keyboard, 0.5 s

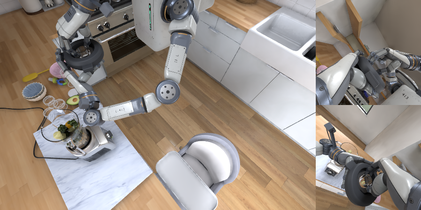R -259 375 437, -9 99 6, -81 -4 -59, 25, tips -1 23 122, 23 61 124, 7 64 124, -10 43 56, -22 42 51. L -252 393 432, 27 -30 91, 95 23 -21, 96, tips 12 12 122, 21 -130 107, -1 -120 117, -19 -106 119, -31 -125 83. Camera 1825, 1 86 51, 100 -1 0

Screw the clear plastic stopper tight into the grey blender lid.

R> d2 r12 s1 i3 q9 l1 x13 thumb -4 -1 0
